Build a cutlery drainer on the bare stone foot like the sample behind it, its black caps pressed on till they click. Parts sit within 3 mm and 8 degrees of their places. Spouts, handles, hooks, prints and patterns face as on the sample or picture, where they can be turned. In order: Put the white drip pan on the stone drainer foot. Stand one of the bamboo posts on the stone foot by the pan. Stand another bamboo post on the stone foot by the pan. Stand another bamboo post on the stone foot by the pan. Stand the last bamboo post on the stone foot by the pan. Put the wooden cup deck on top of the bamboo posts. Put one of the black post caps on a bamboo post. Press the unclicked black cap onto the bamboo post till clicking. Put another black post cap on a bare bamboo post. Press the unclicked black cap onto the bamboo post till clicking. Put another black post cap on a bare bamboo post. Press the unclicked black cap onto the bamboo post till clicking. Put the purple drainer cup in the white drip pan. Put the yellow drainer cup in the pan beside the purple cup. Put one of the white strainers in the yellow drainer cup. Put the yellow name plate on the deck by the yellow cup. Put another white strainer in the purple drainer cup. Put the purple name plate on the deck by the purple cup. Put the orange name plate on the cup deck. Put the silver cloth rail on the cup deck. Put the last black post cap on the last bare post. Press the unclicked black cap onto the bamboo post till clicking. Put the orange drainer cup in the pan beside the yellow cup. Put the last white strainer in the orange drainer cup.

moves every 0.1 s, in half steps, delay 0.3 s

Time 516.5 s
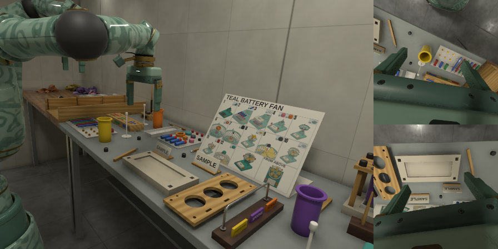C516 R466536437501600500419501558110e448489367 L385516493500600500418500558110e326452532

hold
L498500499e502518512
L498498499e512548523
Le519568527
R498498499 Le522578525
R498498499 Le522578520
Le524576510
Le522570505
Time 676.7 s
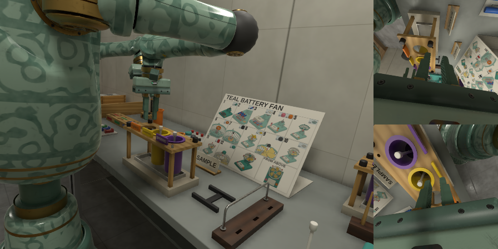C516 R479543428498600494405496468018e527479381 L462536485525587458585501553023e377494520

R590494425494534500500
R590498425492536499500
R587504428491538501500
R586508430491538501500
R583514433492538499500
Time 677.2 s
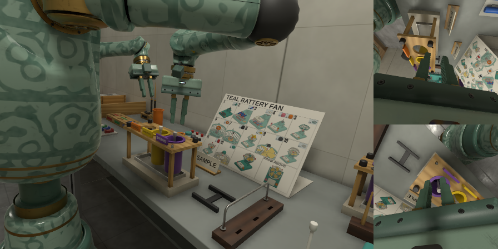C516 R500541411495599490400495497018e532476352 L462536485525587458585501553023e377494520

R577522437492540499500
R571530439491540501500
R567536444491538501500
R563542448492538499500
R557552452492538499500
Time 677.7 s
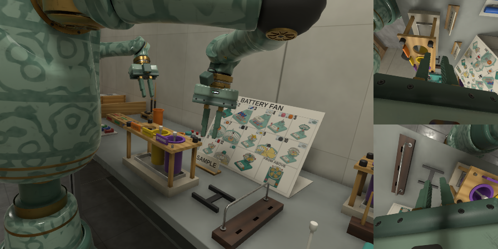C516 R522547392489598485407495536018e529476331 L462536485525587458585501553023e377494520

R554558455492538499500
R547562461492538499500
R540562467494534498500
R527552477496526498500
R517534485498516499500
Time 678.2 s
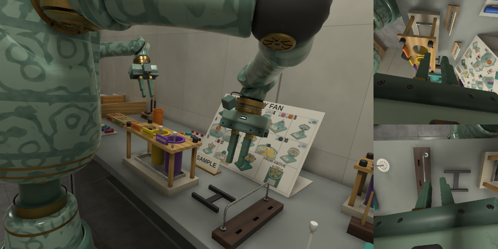C516 R536560381483597483423498564018e526481325 L462536485525587458585501553023e377494520

R507516494498508499500
hold
hold
hold
hold
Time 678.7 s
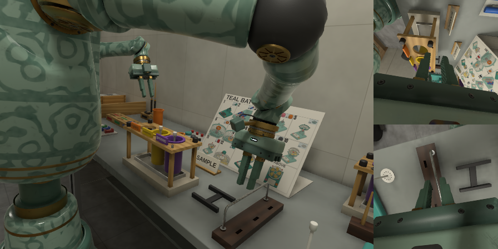C516 R540568377481597483433500574018e526484326 L462536485525587458585501553023e377494520

R501508498
R501520498
R498532499
R500538500
R500534500
R500524500
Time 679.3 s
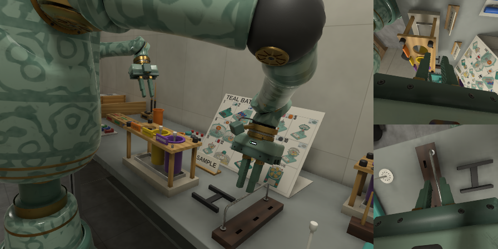C516 R540573377481597483433500574018e527485327 L462536485525587458585501553023e377494520

R498512499
hold
hold
R500500500500500500482
hold
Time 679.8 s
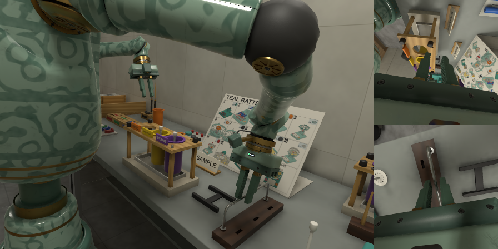C516 R540578377481597483433500574018e527488329 L462536485525587458585501553023e377494520

hold
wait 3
R500484500
R500466500500498500500
R497448501500486500500
R497436503500474500500
